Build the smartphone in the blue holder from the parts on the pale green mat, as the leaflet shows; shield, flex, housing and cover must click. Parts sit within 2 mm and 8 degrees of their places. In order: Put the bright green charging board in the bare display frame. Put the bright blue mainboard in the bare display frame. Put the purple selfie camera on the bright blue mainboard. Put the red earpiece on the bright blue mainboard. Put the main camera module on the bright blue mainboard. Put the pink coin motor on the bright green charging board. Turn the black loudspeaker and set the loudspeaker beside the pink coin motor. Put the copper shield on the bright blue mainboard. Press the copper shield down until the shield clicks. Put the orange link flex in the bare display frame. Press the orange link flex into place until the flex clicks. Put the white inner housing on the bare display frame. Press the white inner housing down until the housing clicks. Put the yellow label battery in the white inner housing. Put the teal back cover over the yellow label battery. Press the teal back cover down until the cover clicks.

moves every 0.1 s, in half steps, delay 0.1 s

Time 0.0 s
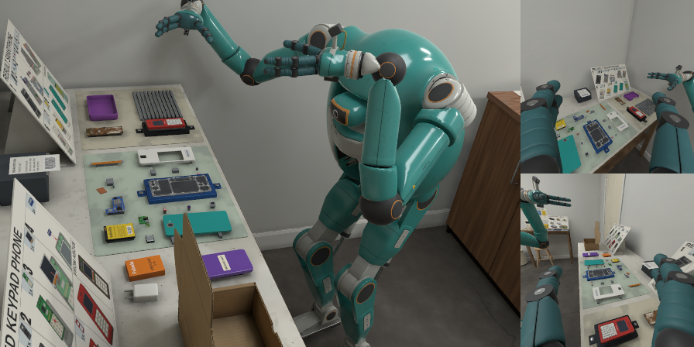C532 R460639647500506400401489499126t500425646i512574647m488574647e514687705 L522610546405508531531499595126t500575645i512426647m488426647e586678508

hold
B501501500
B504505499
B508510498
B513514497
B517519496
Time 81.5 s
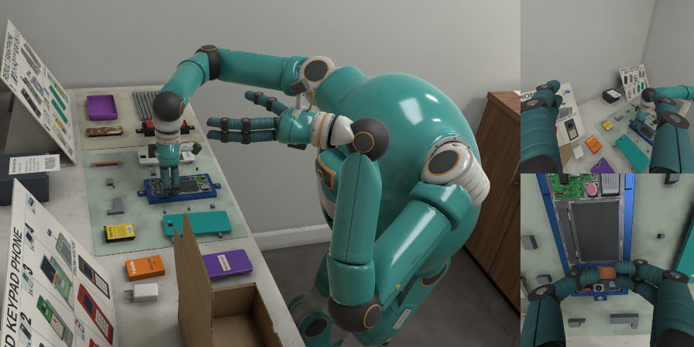C532 R461705547499600499530500405018t500482630i512517630m488516631e481648620 L500610473408508539539499592126t500575645i512426647m488426647e560678428

hold
Rt500502499i500499500m500499500
Rt500500501i500499500m500499500
Rt500498500i500502500m500502500
Rt500497500i500503500m500503500
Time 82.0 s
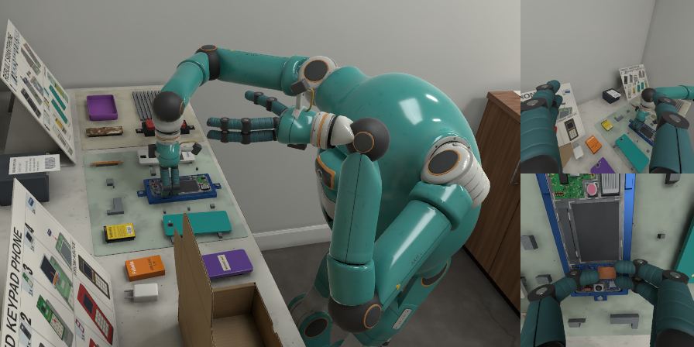C532 R461705547499600499530500405018t500481630i512517630m488517631e481648620 L500610473408508539539499592126t500575645i512426647m488426647e560678428

hold
Rm500502500
hold
hold
R500494500
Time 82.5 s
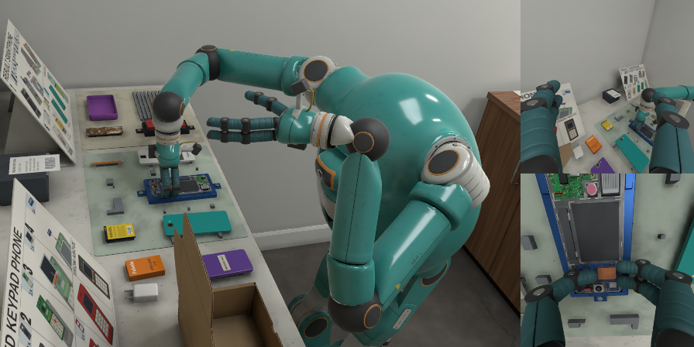C532 R461706547499600499530500405024t500479629i512519631m488520631e481648620 L500610473408508539539499592126t500575645i512426647m488426647e560678428

R500486500
R500484500
R500486500
R500490500
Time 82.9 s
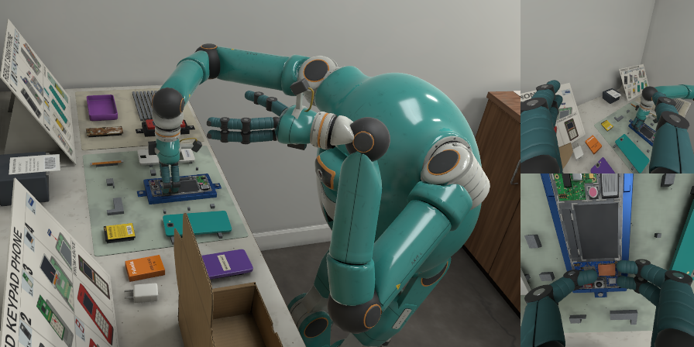C532 R461703547499600499530500405024t500479629i512519631m488520631e481647620 L500610473408508539539499592126t500575645i512426647m488426647e560677428

hold
hold
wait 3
R507502481492498499500
R511506463484496496500
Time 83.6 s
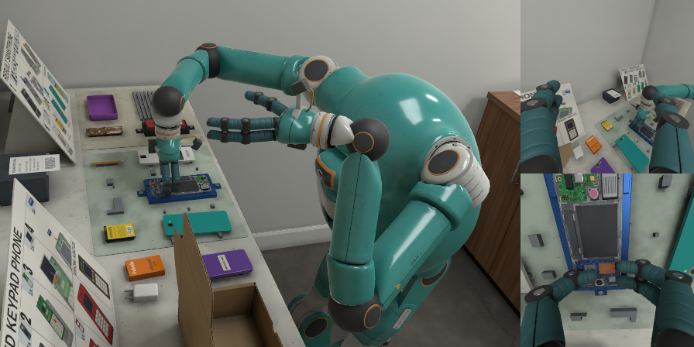C532 R461702547499600499530500405024t500479629i512519631m488520631e481647620 L500610473408508539539499592126t500575645i512426647m488426647e560678428

R510510473
R503514492496500499500
R500518500
R500520500
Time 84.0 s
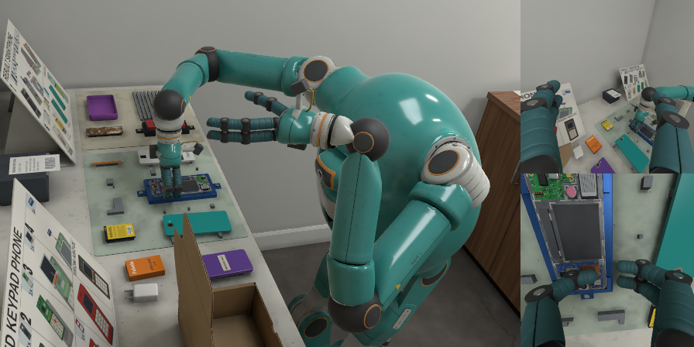C532 R463704542501600492532492405024t500479629i512519631m488520631e481649619 L500610472408508539539499592126t500575645i512426647m488426647e560678428

R500522500t500500501e500502500
R502528500t500499502
R502528498t500498504
R502526498
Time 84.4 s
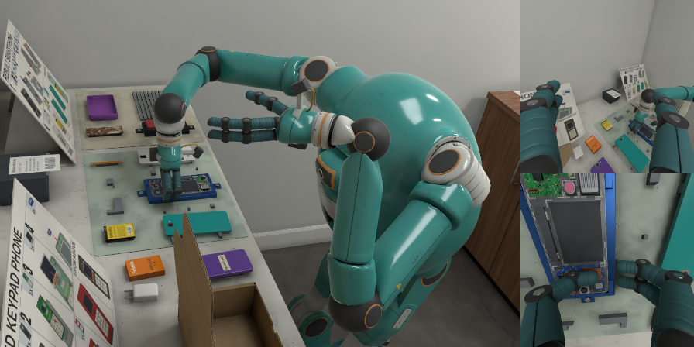C532 R463706542500600492531493405022t500481625i512519631m488520631e481649619 L500610473408508539539499592126t500575645i512426647m488426647e560678428

Rt500496507
Rt500495508
Rt500494509
Rt500494510
Rt500493511
R502526498t500492511
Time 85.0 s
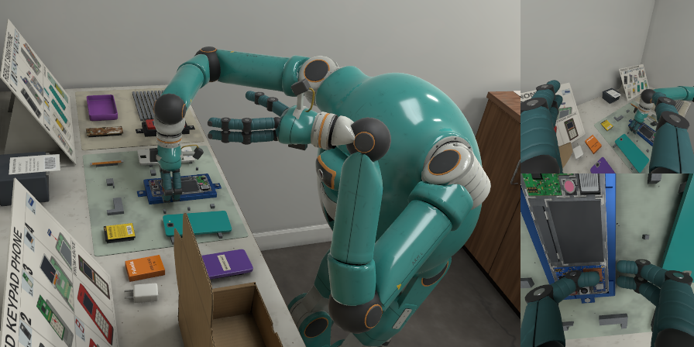C532 R463706542499600493531493405021t500482624i512519631m488520631e481649619 L500610473408508539540499592126t500575645i512426647m488426647e560678428

R502524498t500496508i500496500m500496500
R502506498t500499505i500495500m500495500
R502486498t500500504i500495500m500495500
R502476500t500502502
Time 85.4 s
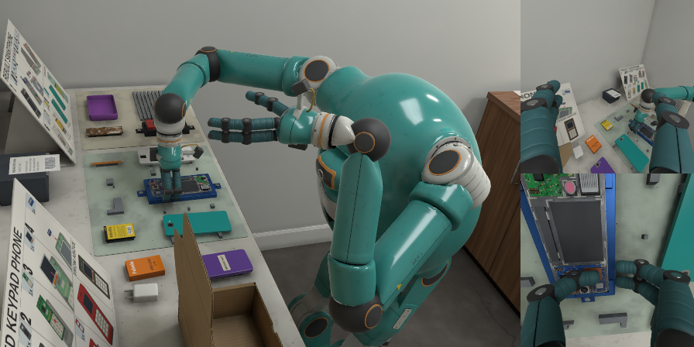C532 R463706542500600493532493405018t500482627i512517631m488517631e480649619 L500611473408508539539499592126t500575645i512426647m488426647e560678428

R497474504497500504500t500499500i500499500m500499500
R484482516492500517500t500502499i500498499m500498499
R463490531487502535500t500502500i500499500m500499500
R440498552487504555500t500502499
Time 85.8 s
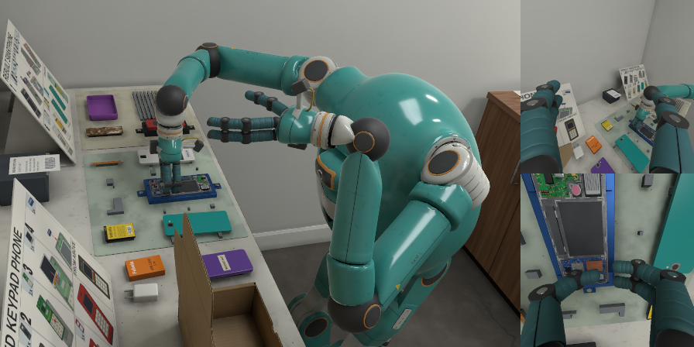C532 R461701543495599490532492406015t500482629i512514630m488514630e482646622 L500610472408508539539499592126t500575645i512426647m488426647e559677428

R420500568487506565500t500503499i500498499m500498499
R409502574496504548500t500501500i500501500m500501500
R403504576507504523500m500501500
R404506572515504492500
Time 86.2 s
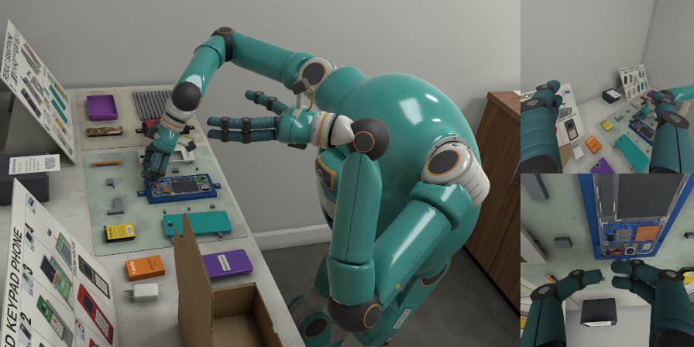C532 R444700556457589484531498405011t500485629i512513630m488513630e491639637 L500610473408507540540499592126t500575645i512426647m488426647e559677428

R406508568516504468500
R420508554514502457500
R440510542510502455500
R451512534508502457500
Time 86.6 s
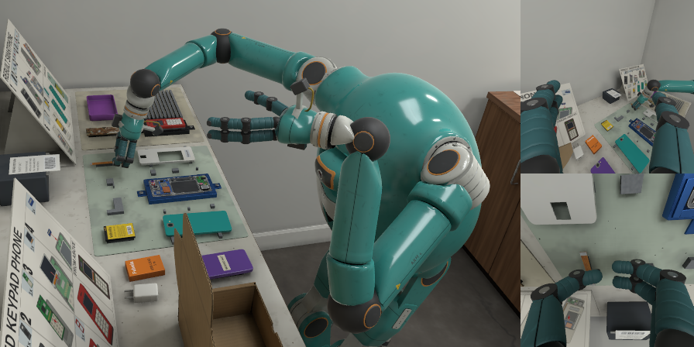C532 R424702571473596494529502404012t500485629i512514630m488514630e488641632 L500610473408508539539499592126t500575645i512426647m488426647e559677428

R465512523507500467500
R482514512505500480500
R493510507503500492500
hold
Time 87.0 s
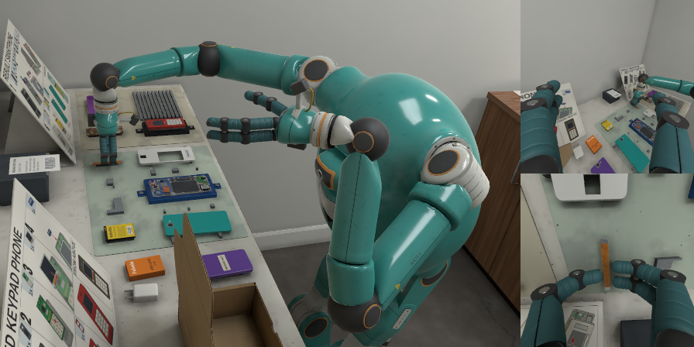C532 R418705576498600498529499404012t500485629i512514630m488514630e481646619 L500610472408508539539499592126t500575645i512426647m488426647e559677428

hold
hold
R500502500
hold
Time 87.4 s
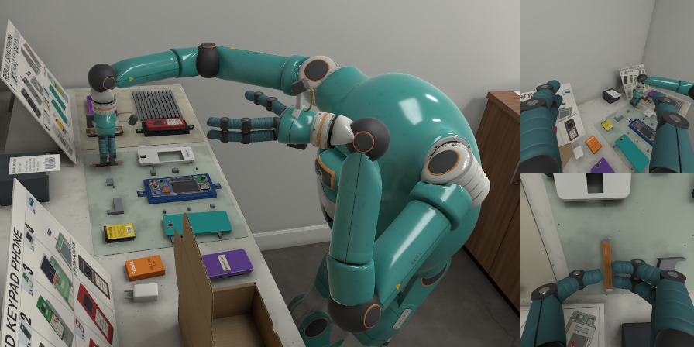C532 R417705577499600499529499404012t500485629i512514630m488514630e480646619 L500610473408508539539499592126t500575645i512426647m488426647e560677428

hold
R500508498
R500516498
R500516498
R500510500
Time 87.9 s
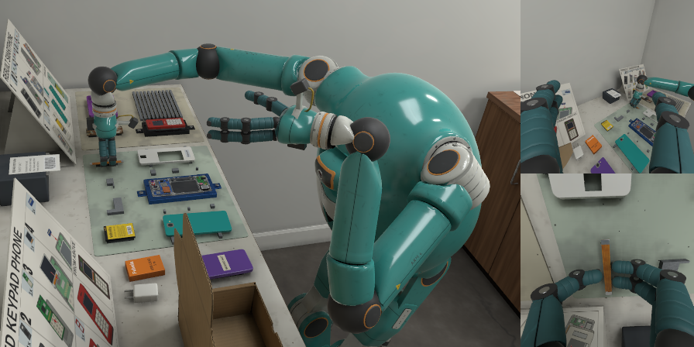C532 R417707576499600499529499404012t500485629i512514630m488514630e480647619 L500610473408508539539499592126t500575645i512426647m488426647e560677428

R500506500
hold
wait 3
Rt500505500i500496500m500496500
hold
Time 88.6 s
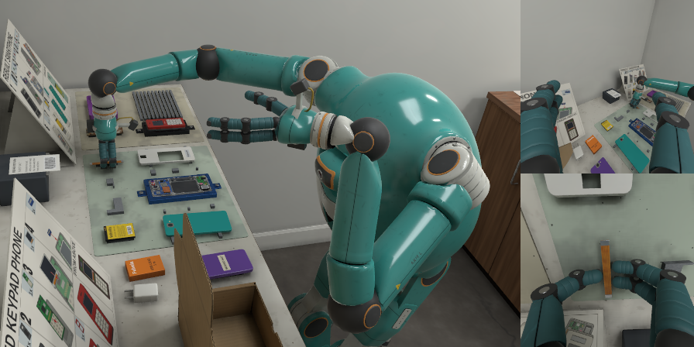C532 R417708576499600499529499404012t500485629i512514630m488514630e480648618 L500610473408508539539499592126t500575645i512426647m488426647e559677428

Ri500495500m500495500
Rt500503500i500495500m500495500
Rt500499500i500500501m500499500
Rt500501499i500499499m500499499
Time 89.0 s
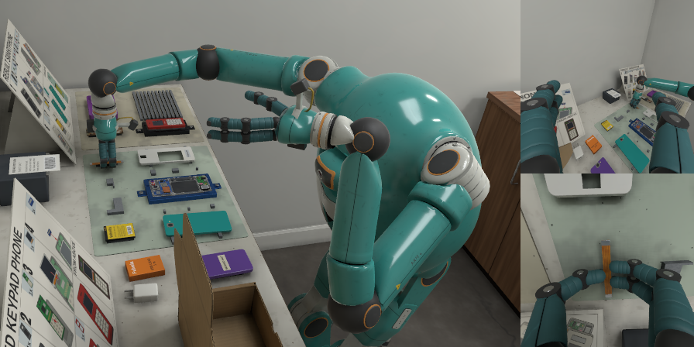C532 R417708576499600499529499404004t500489630i512510631m488510631e480647618 L500610473408508539539499592126t500575645i512426647m488426647e560677428

hold
Rt500503499i500498499m500498499
hold
hold
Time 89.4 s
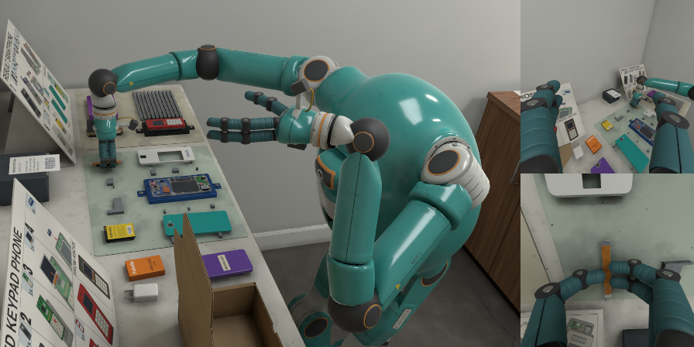C532 R417708576499600499529499404004t500489629i512510631m488510631e480648618 L500610473408508539539499592126t500575645i512426647m488426647e560678428

R500482500t500502499
R504464499499500504500
R519462494500500518500e520468543
R538474491498500532500
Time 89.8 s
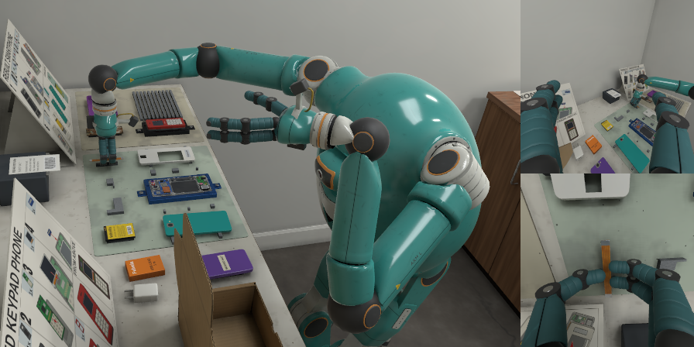C532 R418704576498600499529500404004t500489630i512510631m488510631e481646620 L500610473408508539539499592126t500575645i512426647m488426647e559678428

R556480487495500540500
R571486481494500542500
R580490476494498542500
R593492472491498533500
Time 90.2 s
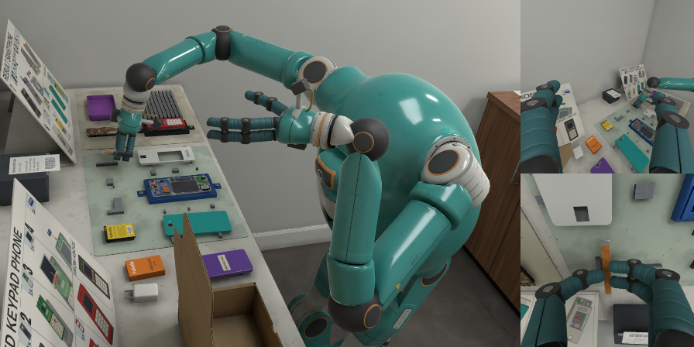C532 R428699574470595497528506404004t500489630i512510631m488510631e490637635 L500610473408508540540499592126t500575645i512426647m488426647e560678428

R607490468491498519500
R614494465496498487500
R612500465505498446500
R597508467509498433500
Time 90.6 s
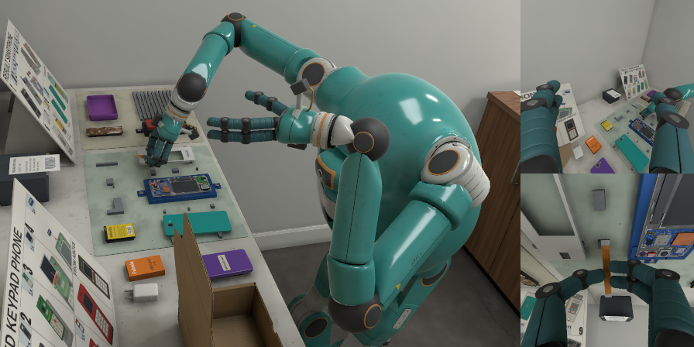C532 R450697567458591492528505404004t500489630i512510631m488510631e496631642 L500610473408507540540499592126t500575645i512426647m488426647e560678428

R581518469510498443500
R557524479507498463500
R530524490505500480500
R513518496
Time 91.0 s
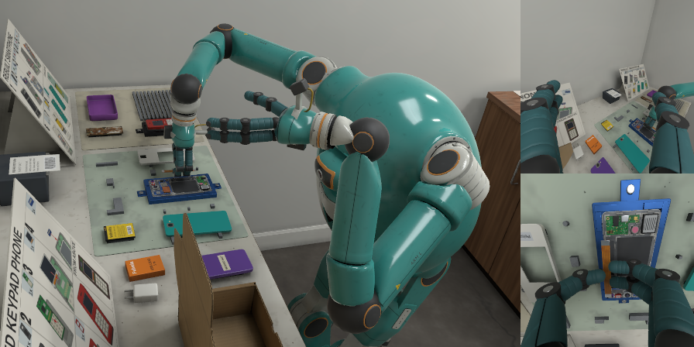C532 R468701561496600498530499405004t500489630i512510631m488510631e490638635 L500610472408508539539499592126t500575645i512426647m488426647e560678428

Rt500503498i500499500
R500502500
hold
hold
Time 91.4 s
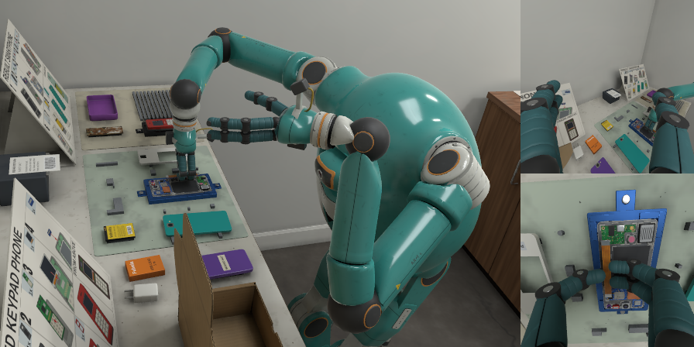C532 R470703561500600499530500405004t500489630i512510631m488510631e489640634 L500610473408508539539499592126t500575645i512426647m488426647e560677428

hold
R498506500e498496498
R498510498
R498508498
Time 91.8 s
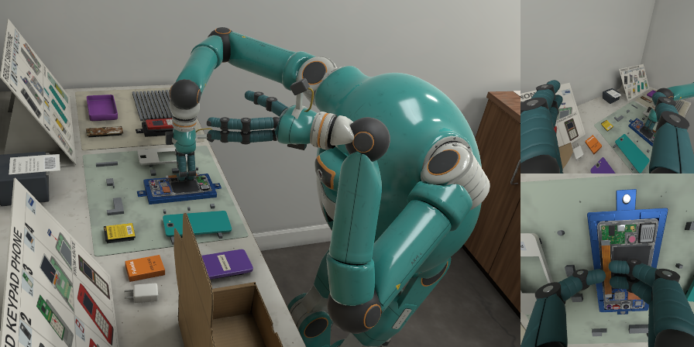C532 R470704561500600499530500405004t500489630i512510631m488510631e489639633 L500610473408508539539499592126t500575645i512426647m488426647e559678428

R500506500
hold
hold
hold
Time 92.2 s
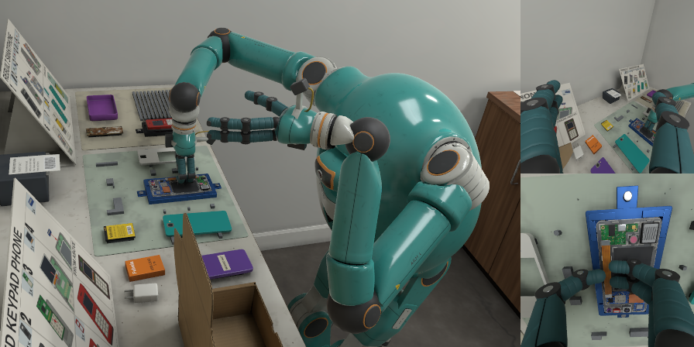C532 R470705561500600499530499405004t500489630i512510631m488510631e488640633 L500610473408508539539499592126t500575645i512426647m488426647e559677428

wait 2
Rt500501499i500499500m500499499
Rt500499500i500499500m500499500
Rt500498500i500502500m500502500
Rt500497500i500504500m500503500
Rt500497500m500504500
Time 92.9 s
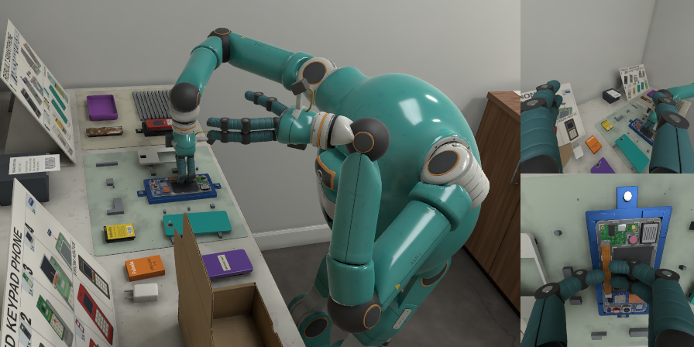C532 R470706561500600499530499405006t500488630i512510631m488511631e488640633 L500610472408508539539499592126t500575645i512426647m488426647e559678428

Ri500503500
Ri500502500
Rt500499500
R500496500
R500488500
